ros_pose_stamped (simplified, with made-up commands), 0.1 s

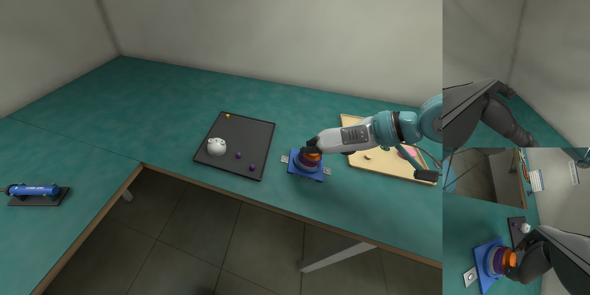R 529 -197 63, 49 7 -87, -11 99 1, 16, tips 14 26 123, 16 71 125, 6 45 63. L 531 153 432, 69 -45 -56, -57 -82 -4, 96, tips 15 12 123, 21 -106 124, 4 -106 125. Base. Camera 215 8 406, 66 7 -75, 10 -99 0
right_pose: {position: {x: 0.5286, y: -0.1971, z: 0.0632}, orientation: {x: -0.051, y: 0.966, z: 0.021, w: 0.253}}
right_gripper: {position: 0.0163}
right_thumb: {thumb_x: 0.0145, thumb_y: 0.0264, thumb_z: 0.1234}
right_index: {index_x: 0.0156, index_y: 0.0708, index_z: 0.1246}
right_middle: {middle_x: 0.0064, middle_y: 0.0446, middle_z: 0.0628}
left_pose: {position: {x: 0.5305, y: 0.1526, z: 0.4317}, orientation: {x: 0.842, y: -0.271, z: 0.450, w: 0.124}}
left_gripper: {position: 0.0960}
left_thumb: {thumb_x: 0.0151, thumb_y: 0.0119, thumb_z: 0.1231}
left_index: {index_x: 0.0212, index_y: -0.1057, index_z: 0.1242}
left_middle: {middle_x: 0.0041, middle_y: -0.1062, middle_z: 0.1253}
base: {forward: 0.0000, left: 0.0000, turn_left: 0.000}

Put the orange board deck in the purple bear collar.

right_pose: {position: {x: 0.5286, y: -0.1971, z: 0.0729}, orientation: {x: -0.051, y: 0.966, z: 0.021, w: 0.254}}
right_gripper: {position: 0.0200}
right_thumb: {thumb_x: 0.0144, thumb_y: 0.0220, thumb_z: 0.1234}
right_index: {index_x: 0.0156, index_y: 0.0723, index_z: 0.1246}
right_middle: {middle_x: 0.0064, middle_y: 0.0441, middle_z: 0.0643}
